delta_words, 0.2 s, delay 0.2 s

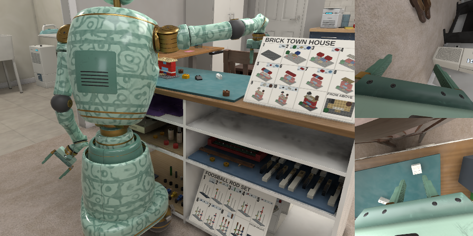R 440 265 1562, -1 100 -1, 81 0 -58, 43. L -680 786 1292, -71 64 -28, -69 -72 11, 110. Base. Camera 1148, 0 36 93, 100 1 0

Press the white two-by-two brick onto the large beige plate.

R right 14 down 35 near 2 cw 1 L right 0 B500500500
